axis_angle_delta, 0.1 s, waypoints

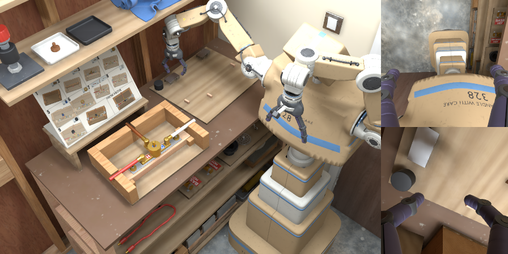R 115 -699 134, 0 1 -100, -47 88 1, 57, tips 0 -37 146, 0 36 146. L 279 43 396, 0 0 -100, 0 -100 0, 126, tips 0 75 146, 0 -74 147. Base. Camera 1150 502 1446, -46 -50 -74, -70 71 -4

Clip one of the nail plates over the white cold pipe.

right position: -4.8 -6.6 -4.1; rotation: -0.03 0.01 -1.00 20.7; gripper: 5.7; thumb: 0.0 0.0 0.0; index: 0.0 0.0 0.0
left position: 0.1 0.0 0.0; rotation: -0.19 -0.98 -0.01 0.1
base: -0.1 0.0 0.0
